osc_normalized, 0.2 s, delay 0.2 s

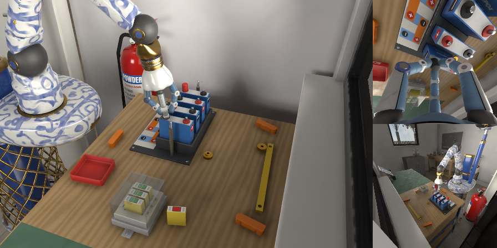R 501 18 133, 18 4 -98, 98 -2 18, 16, tips 0 -15 145, 13 10 146, -15 7 146. Base. Camera 823 -711 692, -26 75 -61, 94 33 0

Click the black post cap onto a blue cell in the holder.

[0.054, 0.050, 0.092, 0.000, -0.043, -0.097, 0.59, 0.000, -0.053, 0.006, 0.045, 0.020, 0.006, -0.047, 0.031, 0.010, 0.000, 0.000, 0.000]
